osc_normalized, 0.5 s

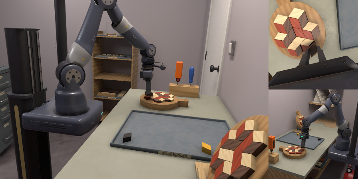R 389 265 88, 7 1 -100, 2 -100 0, 28. Base. Camera 514 -855 404, -17 95 -27, 98 19 4

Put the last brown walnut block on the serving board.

[0.001, 0.002, -0.011, 0.000, 0.012, 0.015, 1.00, 0.000, 0.000, 0.000]
